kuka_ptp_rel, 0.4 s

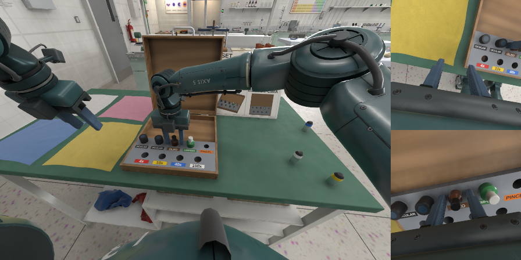R joints 112 -10 -112 71 -61 75 -109, 440 115 848, 1 0 -100, 2 -100 0, 40. L joints 148 78 -118 129 -76 95 -131, 354 315 974, 30 1 -96, 0 -100 -1, 45. Torso joints 244. Base. Head 6 40. Camera 114 8 1181, 76 8 -64, 10 -100 0

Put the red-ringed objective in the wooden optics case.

R: PTP_REL {A1 2.80, A2 0.66, A3 2.69, A4 -1.09, A5 1.66, A6 3.86, A7 -0.89}
R: GRIP(35.9)
